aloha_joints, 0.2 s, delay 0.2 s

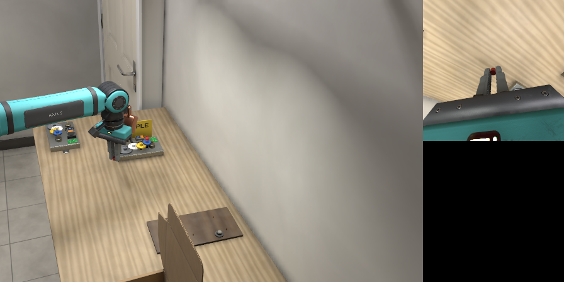R joints 2 2 91 0 87 -30, 675 -24 124, 0 0 -100, -46 89 0, 12. Base. Camera 54 -1130 988, 59 61 -53, 75 -65 8
[0.037, 0.029, 1.592, -0.005, 1.518, -0.519, 0.11, 0.000, 0.000, 0.000]

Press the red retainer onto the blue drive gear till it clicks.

[-0.150, 0.016, 1.606, 0.002, 1.516, -0.333, 0.00, 0.000, 0.000, 0.000]
